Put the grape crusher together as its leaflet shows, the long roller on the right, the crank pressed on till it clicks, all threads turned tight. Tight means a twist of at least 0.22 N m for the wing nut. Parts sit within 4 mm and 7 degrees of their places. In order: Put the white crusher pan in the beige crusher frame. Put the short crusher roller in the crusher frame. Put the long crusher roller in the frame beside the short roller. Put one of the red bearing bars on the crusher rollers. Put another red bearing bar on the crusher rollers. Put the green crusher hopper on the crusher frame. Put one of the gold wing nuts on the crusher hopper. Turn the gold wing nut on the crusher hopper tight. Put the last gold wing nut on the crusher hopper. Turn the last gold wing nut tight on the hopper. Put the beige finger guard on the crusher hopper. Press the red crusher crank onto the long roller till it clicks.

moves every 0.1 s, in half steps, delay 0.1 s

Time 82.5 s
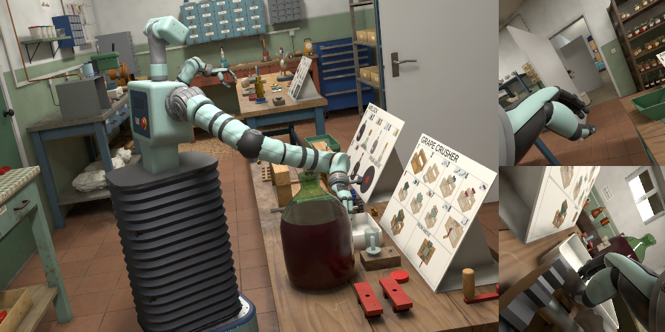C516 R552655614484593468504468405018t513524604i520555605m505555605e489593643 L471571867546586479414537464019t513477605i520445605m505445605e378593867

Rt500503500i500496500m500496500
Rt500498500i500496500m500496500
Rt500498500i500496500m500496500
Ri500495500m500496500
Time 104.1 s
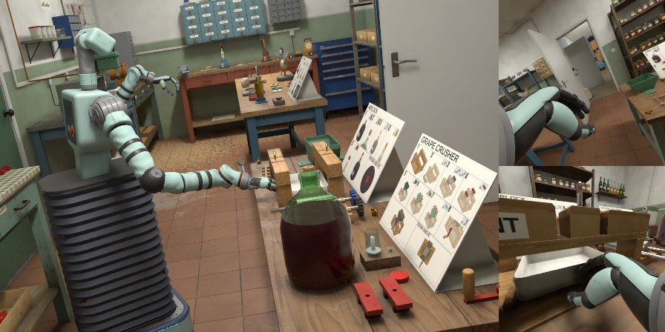C516 R505656709566563541566479428026t513520605i520560605m505558606e400618669 L399571883546586479414537465019t513477605i520445605m505445605e306593882

R440486495i500499500e457502472
R448488496e464500476
R464492498e474500486
R482494500
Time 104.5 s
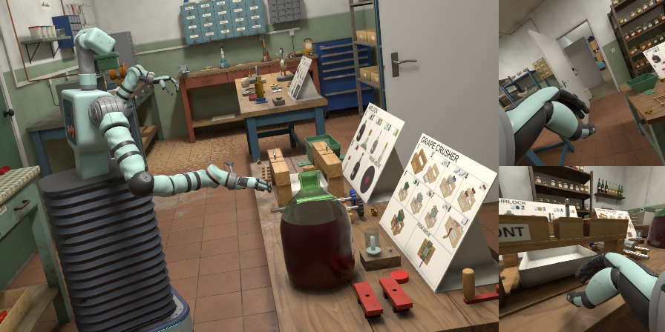C516 R493654708566563541566479428026t513520605i520559605m505558606e392618664 L399571883546586479414537465019t513477605i520445605m505445605e306593882

R494496501
hold
hold
R494476501
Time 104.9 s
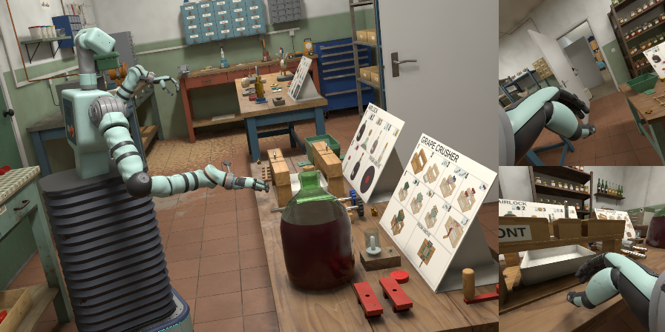C516 R492653709566563541566479428026t513520605i520559605m505558606e390618663 L399571883546586479414537465019t513477605i520445605m505445605e306593882

R489452504500498500500
R484436507e500484480
R481426510498496498500e505480479
R483412513498494498500e507478479
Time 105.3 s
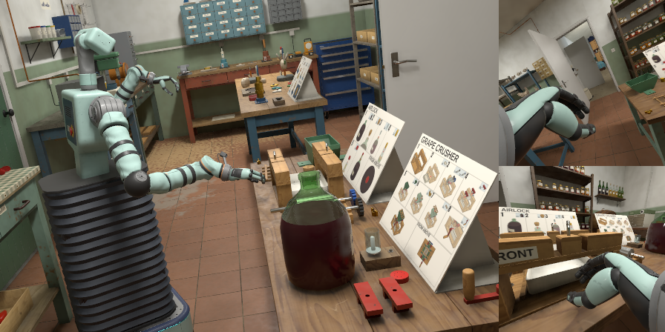C516 R489643710565563542567479429026t513520605i520559605m505558606e389616660 L399571883546586479414537465019t513477605i520445605m505445605e306593882

R480402514498494500500e511476480
R478396516498494500500e517474481
R478396518496492499500e522474484
R479396520496490499500e527472488
